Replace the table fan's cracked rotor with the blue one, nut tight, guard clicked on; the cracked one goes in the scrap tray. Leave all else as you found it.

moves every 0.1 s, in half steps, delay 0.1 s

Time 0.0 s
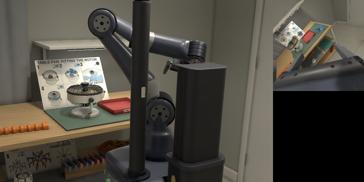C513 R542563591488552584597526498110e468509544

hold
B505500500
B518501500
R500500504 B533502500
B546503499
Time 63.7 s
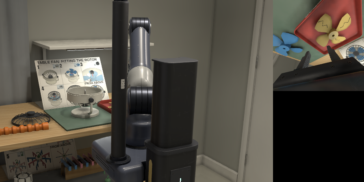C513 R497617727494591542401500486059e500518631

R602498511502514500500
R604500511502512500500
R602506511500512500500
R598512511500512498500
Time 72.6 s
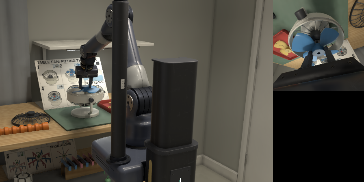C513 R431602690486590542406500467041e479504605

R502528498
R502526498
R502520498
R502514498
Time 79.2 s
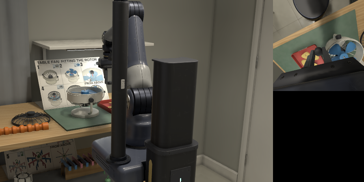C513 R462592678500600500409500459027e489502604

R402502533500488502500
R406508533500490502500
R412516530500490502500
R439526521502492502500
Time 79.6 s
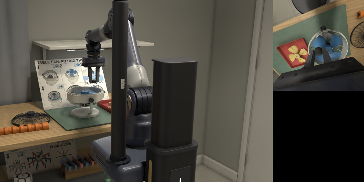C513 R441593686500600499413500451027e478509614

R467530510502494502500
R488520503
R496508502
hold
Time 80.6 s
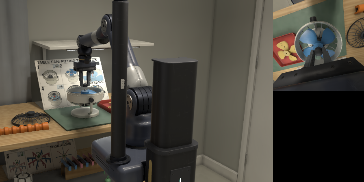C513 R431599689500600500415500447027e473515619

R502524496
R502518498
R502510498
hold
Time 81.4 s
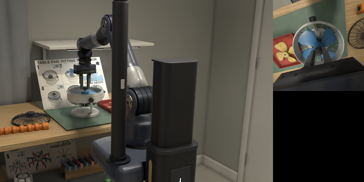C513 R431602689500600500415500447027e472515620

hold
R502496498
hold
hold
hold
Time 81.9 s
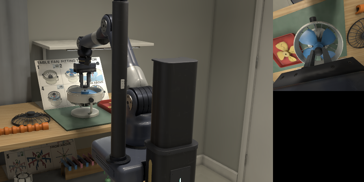C513 R431601689500600500415500447027e472515619

hold
R502504498
R502510498
R502514500
R502514500
hold
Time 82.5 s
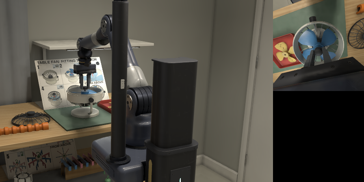C513 R431603689500600500415500447027e472515620

hold
R502498498
R502488498
R502484500
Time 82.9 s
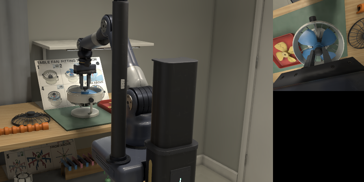C513 R431603689500600500415500447027e472515620

R502488500
hold
hold
hold
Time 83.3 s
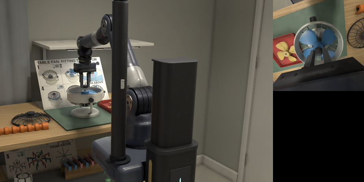C513 R431601689500600500415500447027e472515619

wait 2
R500504498
R500512498
R502516498
R502514498
hold
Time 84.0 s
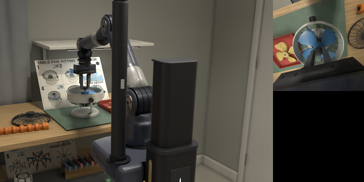C513 R431603689500600500415500447027e472515620

R502510498
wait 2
R502498498
R502488498
R502484500
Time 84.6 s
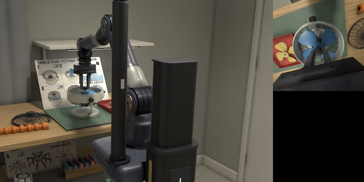C513 R431602688500600500415500447027e472515620

R502488500
hold
hold
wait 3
R502506498
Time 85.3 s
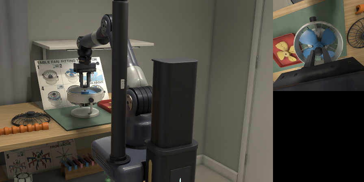C513 R431601689500600500415500447027e472515619

R502512498
R502514498
R502512498
R502510498
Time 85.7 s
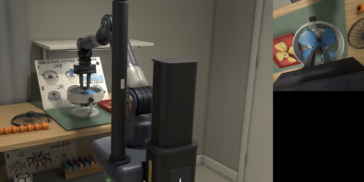C513 R431603689500600500415500447027e472515620

hold
hold
R502498498
R502488498
R502484500
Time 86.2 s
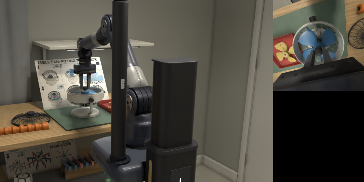C513 R431602688500600500415500447027e472515620

R502488500
hold
hold
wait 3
R500506498
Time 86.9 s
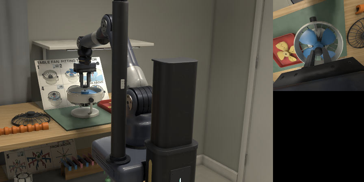C513 R431601689500600500415500447027e472515619

R500512500
R500516500
R502514500
hold
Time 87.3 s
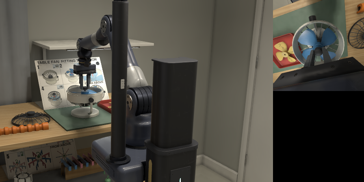C513 R431603689500600500415500447027e472516620

hold
hold
hold
R502498496500540500500
R500500496500582500500
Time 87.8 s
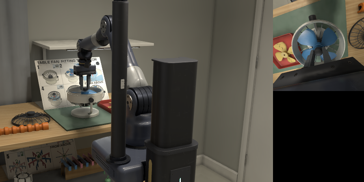C513 R431604689500600500413500450027e472516620

R500500496500598498500
R502500498500600498500
R502500498498598500500
R502500496498598500500
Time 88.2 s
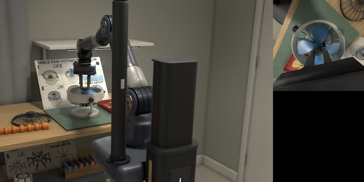C513 R431604689500600500402500520027e472516620

R500500496500596498500
R500500496500598498500
R500500496498598500500
R502500496498596500500
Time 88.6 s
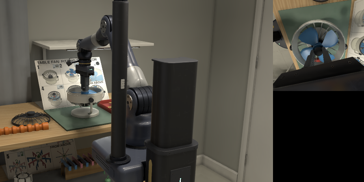C513 R431604689500600501441499581027e472516620

R502500496498598500500
R502500496498598500500
R500500496498596500500
R500500496498598500500
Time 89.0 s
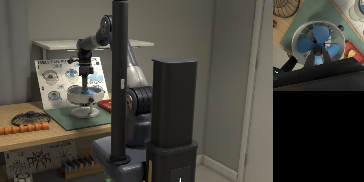C513 R431604689500600501510499600027e472516620

R500498496498598500500
R500498496498590500500
R500498496498556500500
R500498496498520500500
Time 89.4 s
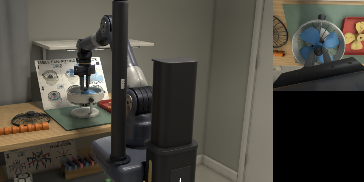C513 R431604689500600501570499571027e472516620

hold
hold
R502498496498500500513
hold
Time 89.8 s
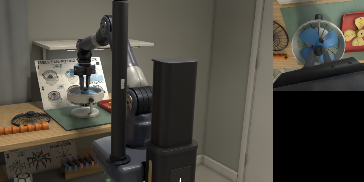C513 R431604689500600500573499568027e472516620

R500498498
R500498500500498502500
R502498500500492502500
R504498498500454500500
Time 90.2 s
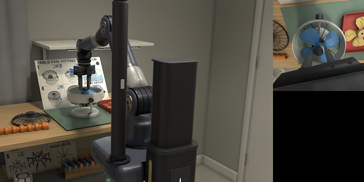C513 R430604689500600500572500569040e472516620

R502498498500414500500
R500498498500396502500
R502498498500394502500
R502498498500394500500
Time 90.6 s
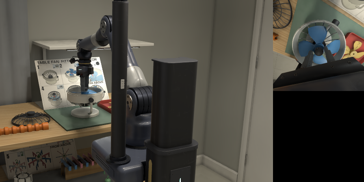C513 R430604689500600500518500598040e472516620

R502498500500394500500
R502500500500392502500
R502500498500394502500
R502498498500392500500
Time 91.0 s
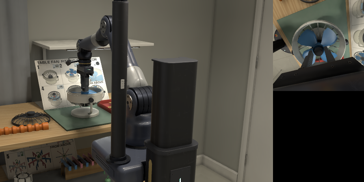C513 R431604689500600500441500581040e472516620

R502498498500392500500
R502498498500392502500
R502498498500392502500
R502498500500394500500
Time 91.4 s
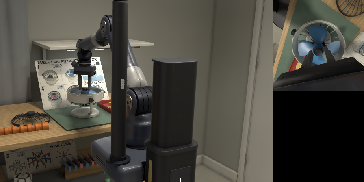C513 R431604689500600500401500513040e472516620

R502498500500392500500
R502498498500392502500
R502498498500392502500
R502498498500394500500
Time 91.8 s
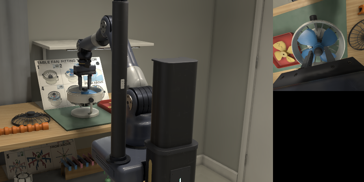C513 R431604689500600500423500437040e472516620

R502500498502394500500
R500500498500392502500
R502498498500392500500
R502498500500394500500
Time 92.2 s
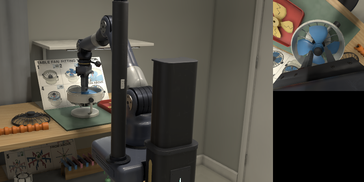C513 R430604689500600499492499400040e472516620

R502498498500394502500
R502498498500392502500
R502498498502392500500
R502498500502392500500
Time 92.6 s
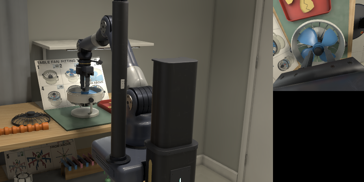C513 R431604689500600500567500426040e472516620

R502498498500392500500
R502498498500392502500
R500498498500402502500
R502498500500440500500
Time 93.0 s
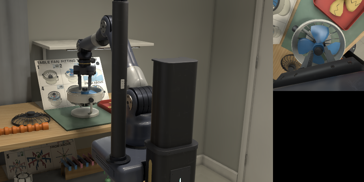C513 R431604689500600500600500497040e472516620

R502500500500478500500
R502500498500496500500
hold
hold
R502498500
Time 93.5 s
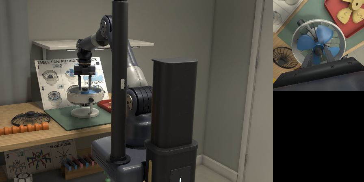C513 R431604689500600500599500515040e472516620

R504498502500500500460
hold
hold
hold
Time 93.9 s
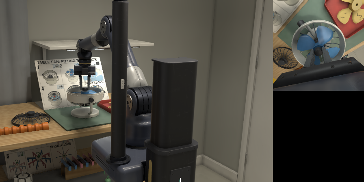C513 R431604689500600500599500515027e472516621

R502498498500508500500
R502498498500546500500
R502500498500586500500
R502500498500604500500
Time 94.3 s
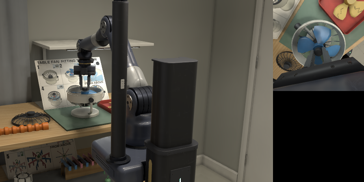C513 R431604689500600500600500492027e472516621

R502502500500608500500
R502502500500606498500
R502502500500606498500
R502504500500608498500
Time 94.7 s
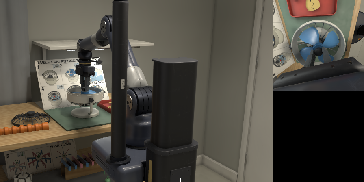C513 R431604689500600500563500422027e472516621

R502504500500606498500
R502502500500606498500
R502502500500608500500
R502502500500608500500
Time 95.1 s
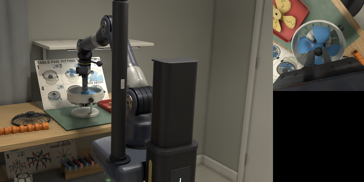C513 R431604689500600500488500401027e472516620

R502502500498608500500
R502502500500608500500
R502502500500606500500
R502502502498608500500
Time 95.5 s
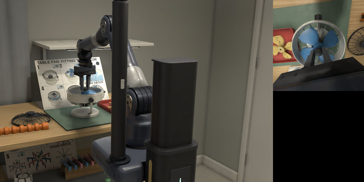C513 R431605689500600500419500441027e472516620

R502502502498608500500
R502502502500606500500
R502502502500608500500
R502502502500608500500
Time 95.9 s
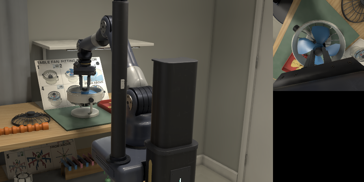C513 R431605689500600500402500517027e472516621

R504502502500608498500
R504502502500606498500
R504502502500608498500
R504502500500608498500
